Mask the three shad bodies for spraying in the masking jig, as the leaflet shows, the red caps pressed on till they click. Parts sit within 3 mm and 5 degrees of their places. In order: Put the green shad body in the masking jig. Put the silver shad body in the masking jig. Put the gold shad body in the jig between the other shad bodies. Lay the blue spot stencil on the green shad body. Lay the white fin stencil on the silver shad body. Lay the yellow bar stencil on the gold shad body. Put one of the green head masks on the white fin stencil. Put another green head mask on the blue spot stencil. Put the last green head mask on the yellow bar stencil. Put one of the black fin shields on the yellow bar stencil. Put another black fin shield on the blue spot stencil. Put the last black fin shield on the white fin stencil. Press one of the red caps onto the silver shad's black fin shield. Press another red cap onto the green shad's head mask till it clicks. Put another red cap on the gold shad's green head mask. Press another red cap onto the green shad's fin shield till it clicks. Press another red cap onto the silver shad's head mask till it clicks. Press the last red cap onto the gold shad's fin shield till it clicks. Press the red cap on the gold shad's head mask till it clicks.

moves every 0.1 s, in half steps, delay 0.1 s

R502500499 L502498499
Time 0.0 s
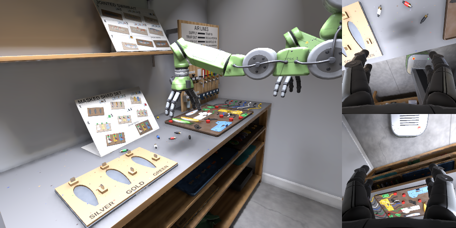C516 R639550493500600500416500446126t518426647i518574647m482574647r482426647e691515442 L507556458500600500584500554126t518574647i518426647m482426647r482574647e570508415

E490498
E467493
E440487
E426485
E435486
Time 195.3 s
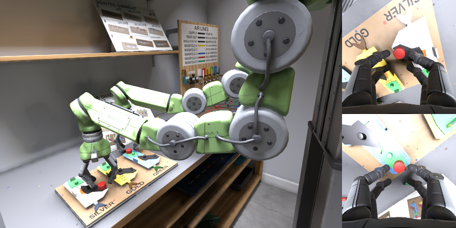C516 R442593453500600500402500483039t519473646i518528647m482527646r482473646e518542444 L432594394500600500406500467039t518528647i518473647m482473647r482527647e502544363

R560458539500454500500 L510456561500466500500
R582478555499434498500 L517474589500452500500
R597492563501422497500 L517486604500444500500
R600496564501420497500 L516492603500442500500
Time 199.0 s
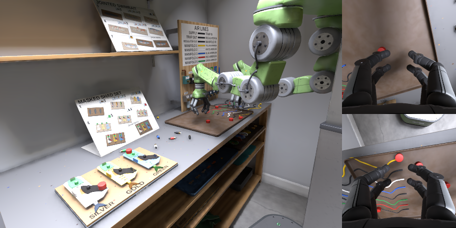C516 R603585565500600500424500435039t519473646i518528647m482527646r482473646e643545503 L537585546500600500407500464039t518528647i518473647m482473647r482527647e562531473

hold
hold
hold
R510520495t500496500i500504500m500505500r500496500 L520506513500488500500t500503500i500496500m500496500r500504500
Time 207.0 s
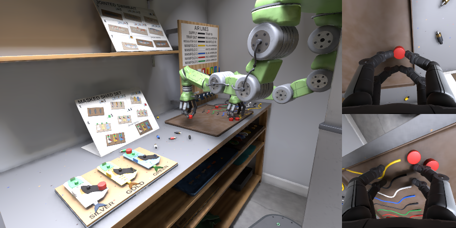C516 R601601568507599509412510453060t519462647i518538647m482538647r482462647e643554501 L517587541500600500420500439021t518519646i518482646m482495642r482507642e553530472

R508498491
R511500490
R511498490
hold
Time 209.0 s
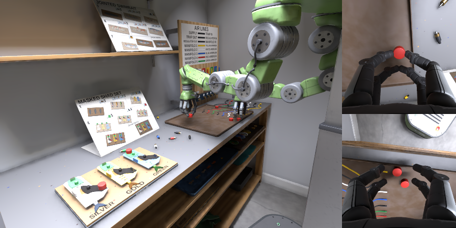C516 R602594552500600500453500412060t519462647i518538647m482538647r482462647e648550493 L517585541500600500420500439021t518519646i518482646m482495642r482507642e553529472

R491484499502410501500
R490484501502410501500
R489486503500410500500
R489486503500410500500
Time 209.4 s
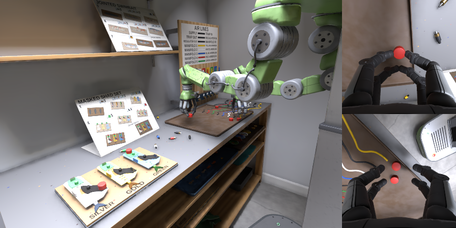C516 R600592552500600500515500401060t519462647i518538647m482538647r482462647e647546493 L517585541500600500420500439021t518519646i518482646m482495642r482507642e553529472

R489486503500410500500
R489484503502410501500
R491484504502412501500
R489484503500412500500e488492511
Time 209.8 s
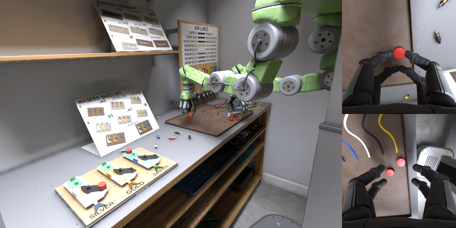C516 R597589553500600500572500431060t519462647i518538647m482538647r482462647e646541494 L517585541500600500420500439021t518519646i518482646m482495642r482507642e553529472

R489486503500410500500
R489486503500410500500e489494510
R491484504500416500500
R494490501500446500500
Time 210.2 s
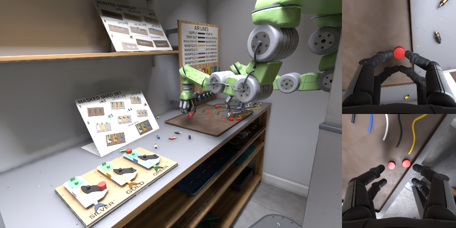C516 R595586554500600500599500488060t519462647i518538647m482538647r482462647e644539496 L517585541500600500420500439021t518519646i518482646m482495642r482507642e553529472

hold
hold
hold
R501500498500500500500
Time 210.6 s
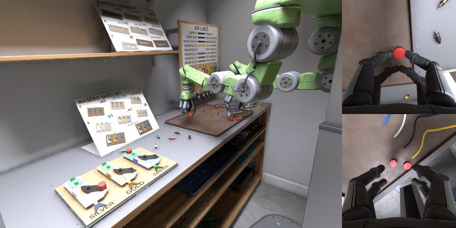C516 R594585554500600500599500511060t519462647i518538647m482538647r482462647e643537497 L517585541500600500420500439021t518519646i518482646m482495642r482507642e553529472

hold
B497493507
B492481518
B486467532
B481455542
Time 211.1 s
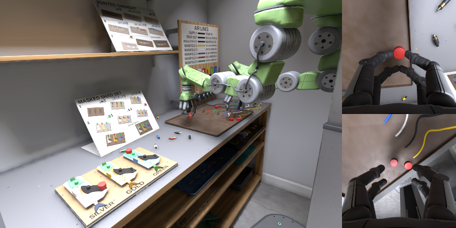C516 R594585554501600500599499515060t519462647i518538647m482538647r482462647e645537497 L517586537501600500423501437021t518519646i518482646m482495642r482507642e556529471

B478446550
B477442554
B477443555
B479447551
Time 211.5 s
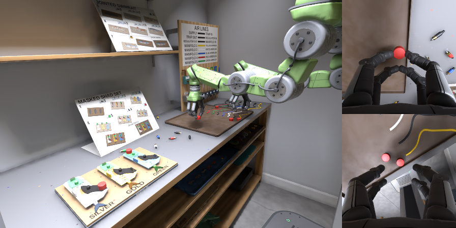C516 R602585552500600500596500529060t519462647i518538647m482538647r482462647e658537503 L529585525500600500432500426021t518519646i518482646m482495642r482507642e573529464

R496500499500500500500 B482454544
B486465534
B491479521
hold
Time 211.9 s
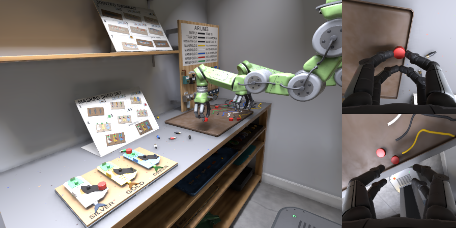C516 R606585551500600500592500540060t519462647i518538647m482538647r482462647e669537510 L537585516500600500442500419021t518519646i518482646m482495642r482507642e589529461

hold
Li500521491
hold
hold
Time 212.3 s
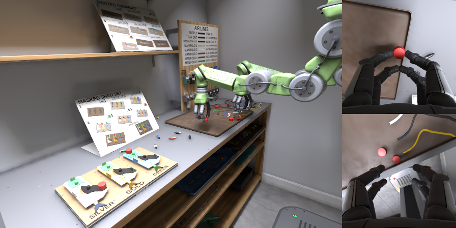C516 R605585551500600500591500541060t519462647i518538647m482538647r482462647e670537510 L535586515500600500442500418021t518519646i518482646m482495642r482507642e590529460

hold
hold
hold
hold
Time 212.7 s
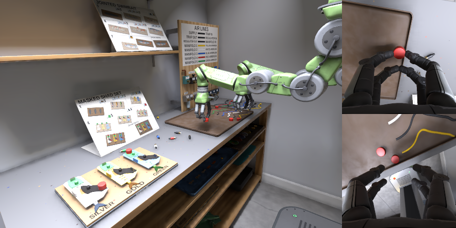C516 R606585551500600500591500540060t519462647i518538647m482538647r482462647e670537510 L537585515500600500442500419021t518519646i518482646m482495642r482507642e591530460

R496518498500466500500e495514504 Le497498503
R494536500500434500500e494520502 Le498496501
R497550500500436500500
R498552501501458502500
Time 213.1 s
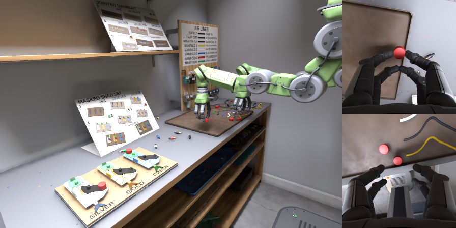C516 R605590551500600500576500565060t519462647i518538647m482538647r482462647e669540511 L536585515500600500442500418021t518519646i518482646m482495642r482507642e591529460

R502536499501480502500
R502512499501492502500
hold
hold
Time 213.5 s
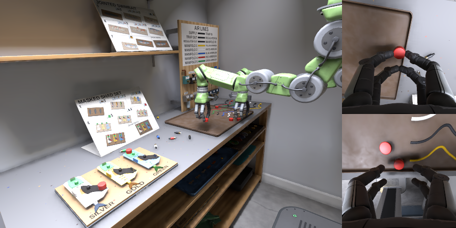C516 R605596551500600500566500575060t519462647i518538647m482538647r482462647e670542510 L536585515500600500442500418021t518519646i518482646m482495642r482507642e591529460

hold
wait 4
R504512499t500506500i500494500m500494500r500506500
R504526499t500511500i500489500m500489500r500511500
R504528499t500512500i500488500m500488500r500512500
